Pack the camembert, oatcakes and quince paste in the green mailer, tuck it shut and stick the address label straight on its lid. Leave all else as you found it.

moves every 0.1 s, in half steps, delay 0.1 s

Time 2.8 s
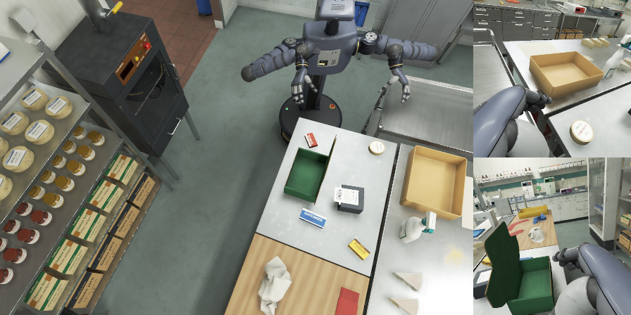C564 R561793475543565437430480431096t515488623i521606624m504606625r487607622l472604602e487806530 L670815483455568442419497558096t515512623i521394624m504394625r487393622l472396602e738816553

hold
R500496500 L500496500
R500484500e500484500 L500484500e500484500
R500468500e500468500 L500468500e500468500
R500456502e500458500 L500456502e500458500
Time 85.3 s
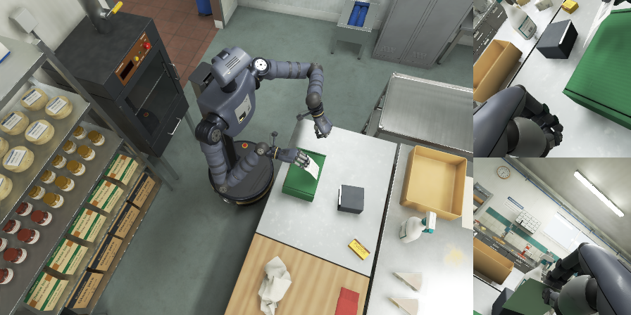C564 R551823399576558470554418479000t515541623i521552624m504555624r488553621l472553609e443864390 L575835441496600506438493578000t515459624i521449626m504451625r487449622l473447610e577813532

R500528504t500505499
R502512500
Li500502499
Ri500495499m500497499l500499500
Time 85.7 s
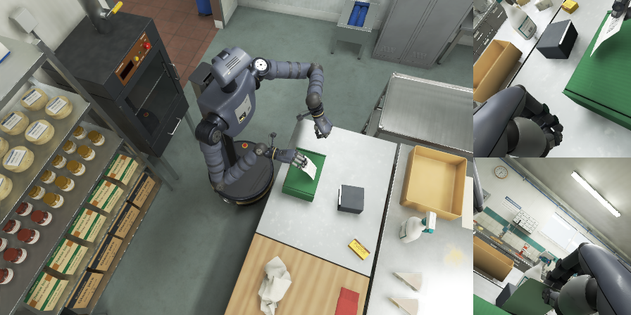C564 R551826399576558470554418479000t515541623i521552624m504555624r488553621l472553609e441865392 L575836441496600506438493578000t515459624i521449626m504451625r487449622l473447610e577813532

Rt500506498 L498498498
R500504500504502498500e496502502 L495498486t500497499
R500508500510504495500i499495498l500499500 L492496470
R496514502512506495500 L487494453
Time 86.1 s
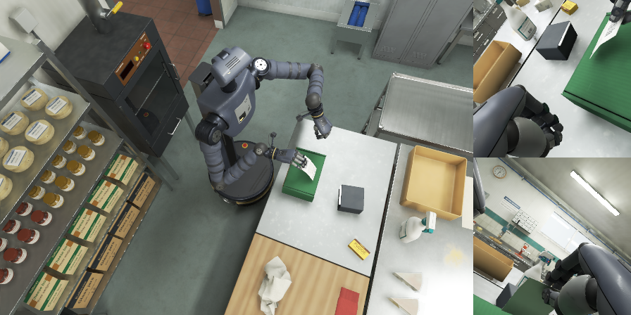C564 R551827400576558471552418475000t515541623i521552625m504554624r488553621l472552609e440866393 L574835438496600506438493578000t515459624i521449625m504451625r487449622l473447610e578814529

R492520502512506495500m501497499 L483490439
R484530505510504495500t501507498 L480490435t501497499i499503499
R480536507 L481490439
R478538509500500500500 L486494457
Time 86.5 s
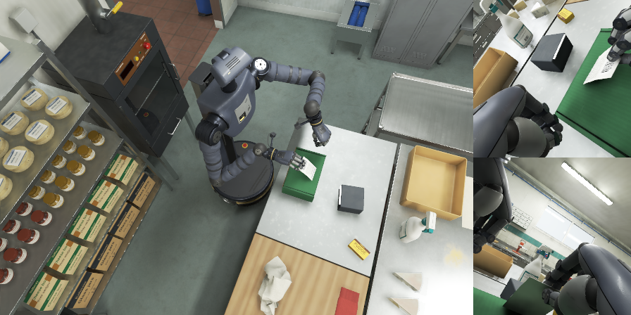C564 R548833401577557472549419468000t515541623i521552625m505554624r488553621l472551609e433868400 L571833425496600506438493578000t515459624i521449625m504451625r487449622l473447610e578813514

R480538507 L493496478
R484538507 L498498492
R486534507e467498512
R488532505
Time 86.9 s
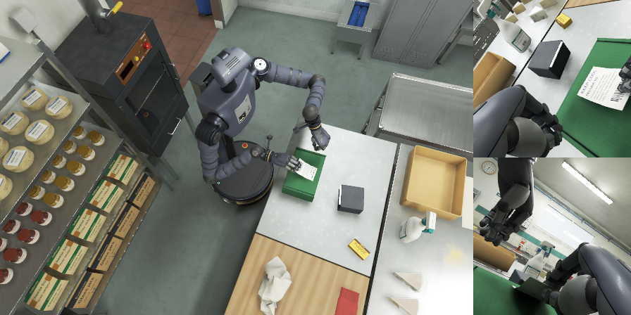C564 R545841402577557472549419469000t515541624i521552625m505554624r488553621l472551609e425868404 L569833422496600506438493578000t515459624i521449625m504451625r487449622l473447610e578813510

R492530502
R496524502
R496518502
R498510500
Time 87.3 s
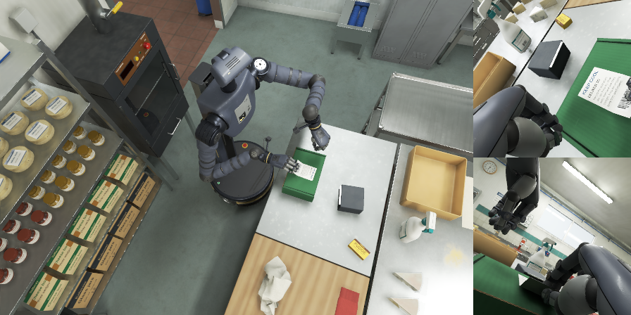C564 R543846403577557472549419469000t515541624i521552625m505554624r487554621l472551609e421868407 L570833422496600506438493578000t515459624i521449625m504451625r487449622l473447610e578813511

hold
hold
hold
Rt500504499i500498499m500499499r500499500 L493506484
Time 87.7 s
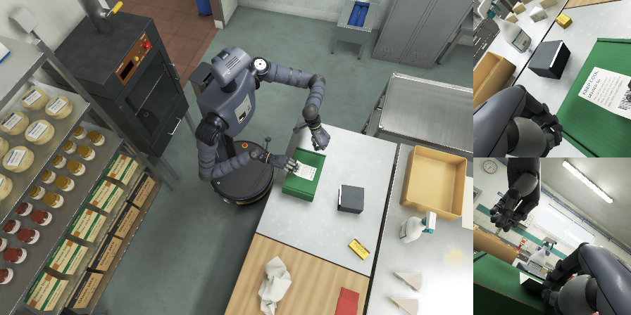C564 R543847403577557472549419469000t515540624i521551625m505553624r487554621l472551609e420868407 L570833422496600506438493578000t515459624i521449625m504451625r487449622l473447610e578813511

Rt501500500i500500501m500500501r500499500 L486512467
R500498498t500498500i500502500m500502500r500502500l500502500 L477520443e491502450
Rt500499500i500501500m500501500r500501500l500501500 L470526428e486502435
R500496500t500499500i500502500m500502500r500502500l500502500 L468528420
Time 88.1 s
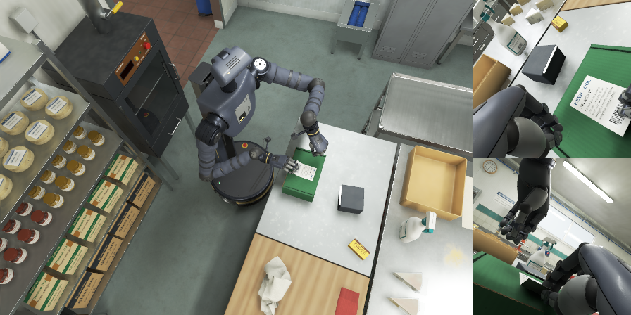C564 R543846403577557472549419469000t515539624i521552625m505554624r487555621l472552609e420868406 L565837411496600506438493578000t515459624i521449625m504451625r487449622l473447610e576813500

Rt500497500i500503500m500503500r500503500l500503500 L468530422
Rt500493500i500507500m500506500r500506500l500512500 L473534439
Rt500493500i500507500l500510500 L480538461
Rt499494500m500504501 L489536481
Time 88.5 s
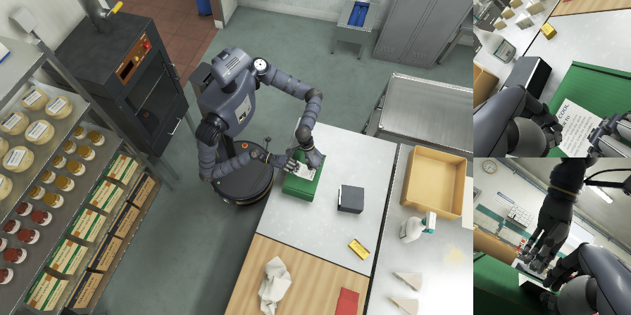C564 R543846402577557472549419469011t515533624i521558625m505560624r487560621l472561609e421868406 L559844398496600506438493578000t515459624i521449625m504451625r487449622l473447610e571816488

Rt499496500l501503500 L494530492
Rt500496500l501501500 L498520500
Ri500501500 L500512502
Rt500496501 L498514502
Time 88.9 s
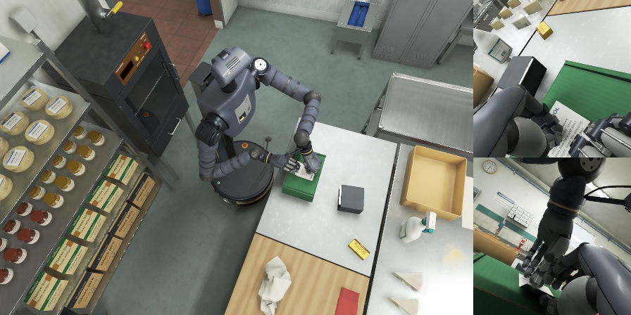C564 R544846403577557472549419469015t515532623i521561625m505561625r487561621l472564609e421868406 L559848396496600505438494578000t515459624i521450625m504451625r487449622l473447610e570818488

Li500502500
L498512502502500502500
hold
Lt501496499
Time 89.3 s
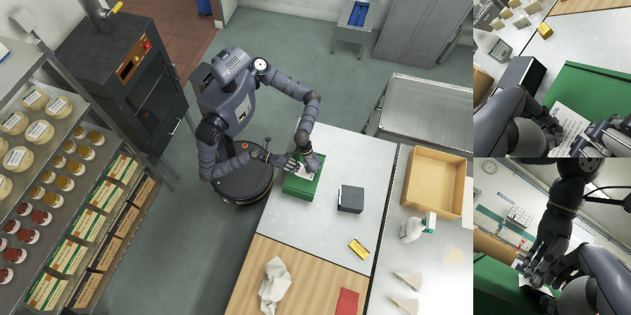C564 R543846403577557472549419469015t515531624i521561625m505561625r487561621l472564609e421868406 L559848396496600505438494578000t514460624i521451625m504451625r487449622l473447610e570818488

R494500500 L498512502i501500500
R488500503t501497501 Lt501496499
R480498507t500499501r500501500 Lm500499500
R476498507t500498501i500501500m499502500r500502500l500502500 Lt501488495i500503498m500501499
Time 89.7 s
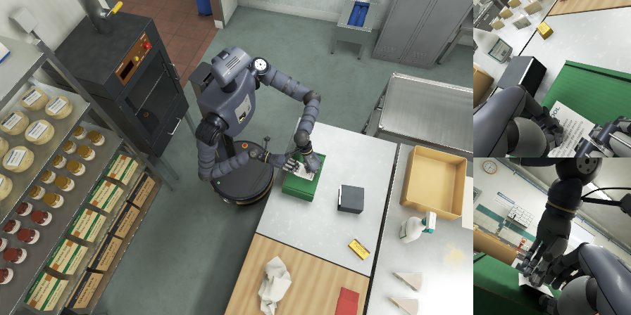C564 R541846404577557472549419469016t515531624i521561625m505561625r487562621l472564609e418868407 L559848397496600505438494578000t514461624i521452625m504451625r487449622l473447610e570819488

R472492506 Lt503480492i499508496m500503498
R468488502t500496500i500504500m500504500r500504500l500504500 Lt503477490i499509495m500504498
R465490486498498506500i500504500m500504500r500504500l500504500
R464496468499496512500t500498499e469470438
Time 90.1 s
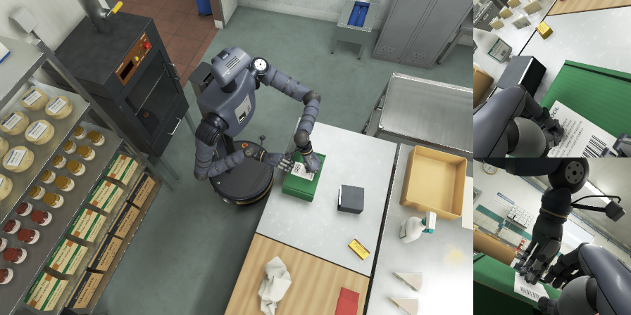C564 R534844404576558472551419469023t515528625i521565625m504565625r487566621l472568609e412866406 L558848397496600505438494578000t513458623i522453624m504452624r487449622l473447610e570819488

R469512448497496518500t500496500i500506500m500506500r500505500l500505500e465456414
R474528435495494522500t500497500i500504500m500503500r500503500l500503500 L502510500i498508496
R485536441497494520500t500495500i500506500m500505500r500506500l500505500 L506508492i498508496
R494536454499496514500t500496500 L513508483
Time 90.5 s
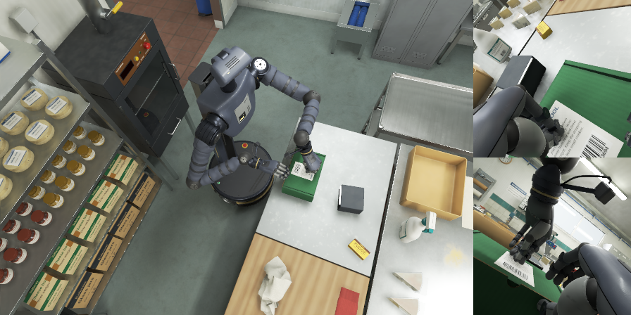C564 R528849392568568474563427474031t515524625i521570625m504570625r487570621l472572609e405855388 L559848396496600505438493578000t513458623i521454624m504452624r487449622l473447610e570818488

R504532472498498508500l500503500 L521506485t505479492
R511526485 L528504492m501504498
R510516495 L525506515t505480492
L514506535
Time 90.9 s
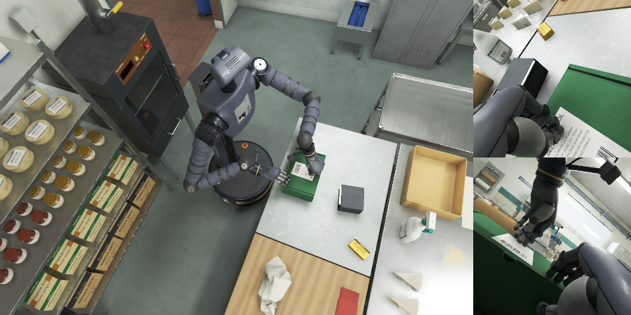C564 R528854388567570474565428475037t515521625i521573625m504573625r487573621l472575609e404854386 L563848395496600505438493578000t513456623i522451625m504451625r487449622l473447610e570818488

L486508541
L460510534e505508520
L441510529
Ri501499500 L435510526t503489496i498508497m500503499
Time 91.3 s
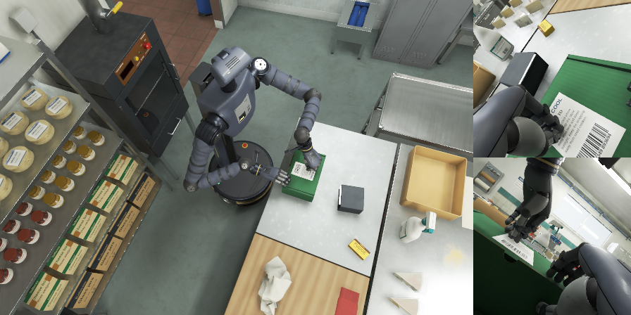C564 R529854388567570474565428475037t515521625i521573625m504574625r487573621l472575609e404854386 L556848402496600504438494578000t514455623i522450625m504450625r487449622l473447610e571819492

Rm500498500 L435510524t501499499i499502499m500501500
L439510519t501501499i500501499m499500500
Rm501497500 L452510499
L471510476t501499499i500501500
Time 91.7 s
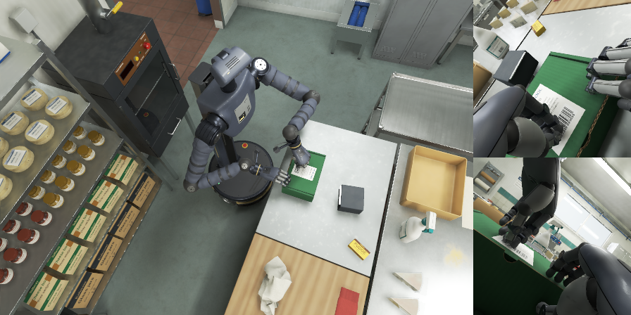C564 R529854388567570474565428475037t515521625i522573625m504574625r487573621l472575609e404854386 L544848405496600505438494578000t513458623i522450625m503451625r487449622l473447610e569822490

L500506464m501500500
L524506463
Ri499499501m500496500 L548504467
L559504473t501497499
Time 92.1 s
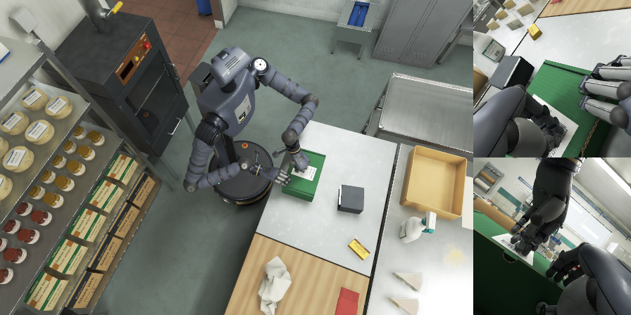C564 R528854388567570474565428475038t515521625i522573626m504574626r487573621l472575609e404854386 L547848397496600505438493578000t513460623i521452625m504451624r487449622l473447610e567820485

Rm500496499 L557504479e508486504
Ri500499499m500496499 L545504486t501498499
Ri500499499 L528506492i501497500
Rm500495499
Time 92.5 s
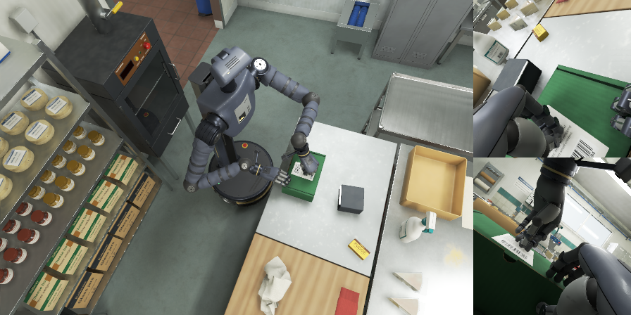C564 R529854388567570474565428475037t515521625i521572625m504573626r487573621l472575609e404854386 L556848394496600505438493578000t513460623i521453624m504451624r487449622l473447610e569818485

Li501497501
hold
R502504498 L504502500
R496490492 L504486500
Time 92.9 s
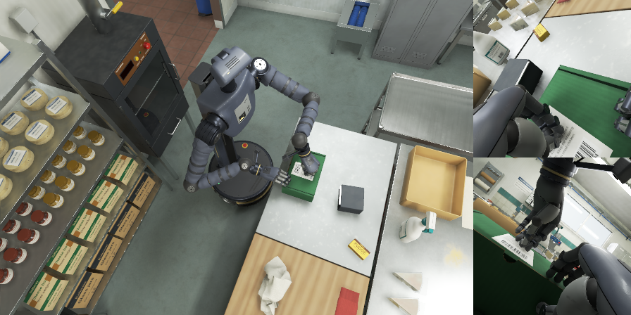C564 R529853388567570474565429475037t515521625i521572625m504572625r487573621l472575609e404854386 L556848394496600505438493578000t513460623i522451625m504451625r487449622l473447610e569818485

R489474481t500497500i500503500m500499499r500503500l500504500 L506468506500498500500
R482458457i500504500m500503500 L520452529496496500500t500501500i500496500m500497500r500497500l500498500
R476452433m500506501l500503500 L539448560492490500500t500504501i501494501m500494501r500495500l500495500
R483458417t500496500i500504500m500507501r500504500l500503500e472416433 L557458585490482501500t500515501i500483501m500488500r501489500l499485500
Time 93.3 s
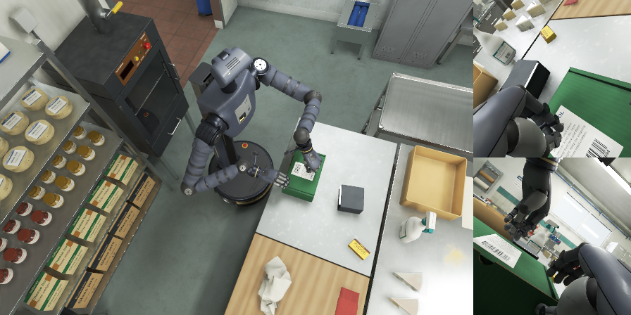C564 R525846379566570474566429475041t515518625i521575625m504573625r487576621l472579609e400845377 L561839400496600502435495576000t514460623i522447625m504448625r487447622l473445610e572815491

R493468408m500505500r500503500e479418441 L563472597486476501500t500507501i500492500m500493500r500493500l500494500
R503476400t500495500i500505500m500505500r500505500l500504500e487428453 L568478602480468503500t500511500i499488499m500488500r500488500l500491500
R509484399t500497500i500503500r500502500e496442462 L568478602476464503500t500502500i499497499m500495500r500495500l500497499
R509486415t500496500i500503500m500504500r500503500l500504500 L566478601478466501500t501510500i499490500m500488500r500489500l500489499
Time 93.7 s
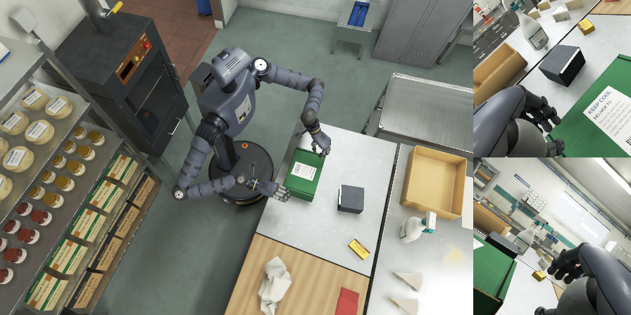C564 R525841358566570475566429475051t515514625i521580625m504580625r487581621l472582609e397829365 L575833421495599487420504560022t514472624i522434625m504436625r488435622l472434610e577817515

R507492438i500502500 L559482595484472501500t501516500i499485500m500483500r500485500l500484500
R502494464 L544486574488480501500t501516500i500485500m500484500r500485500e495492584
R501498486 L529492547494488500500i500491500r500489500l501492500
L515496521498496500500l500496500
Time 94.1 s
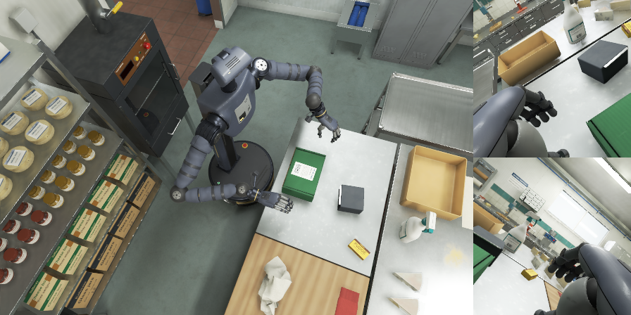C564 R526839349566570474566429475056t514512625i521582625m504582625r487582621l472585609e397824363 L585830436498597476411509546054t515488624i521419625m504419625r488419622l473418610e576817533

Lt500501501
L500500500l500498500
hold
hold
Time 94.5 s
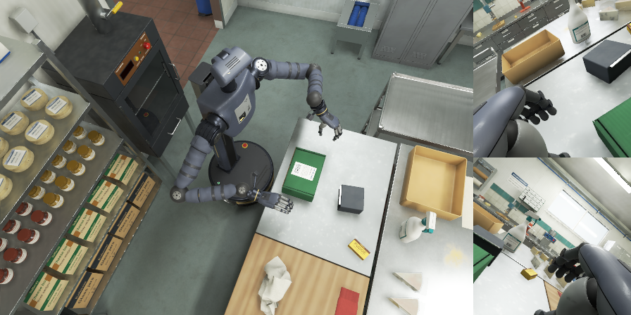C564 R526839349566570474566429475056t514512625i521582625m504582625r487582621l472585609e397825363 L586830437498597476411509545056t515489625i521418626m504418625r487417622l473416610e576817534

hold
hold
hold
hold
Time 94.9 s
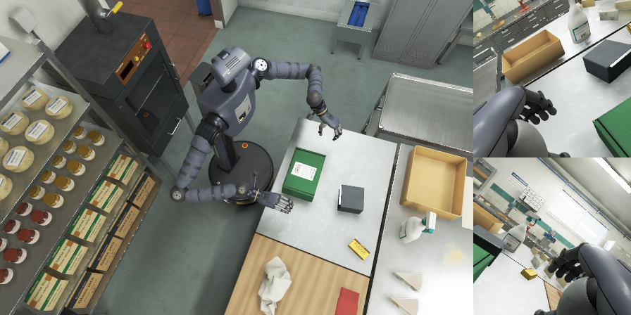C564 R526839349566570474566429475056t514512625i521582625m504582625r487582621l472585609e397825363 L586830437498597476411509545055t515489625i521418626m504418625r487417622l473416609e576817534

hold
hold
hold
hold
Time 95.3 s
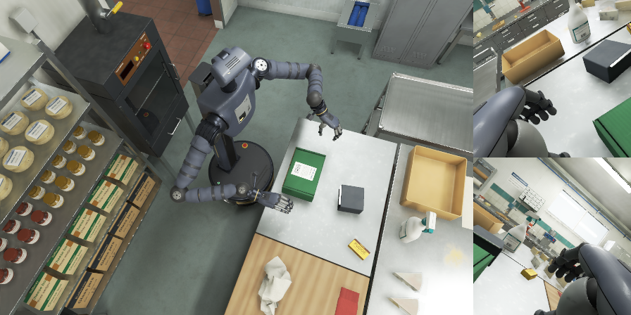C564 R526839349566570474566429475056t514512625i521582625m504582625r487582621l472585609e397825363 L586830437498597476411509545055t515489625i521418626m504418625r487417622l473416609e576817534

done
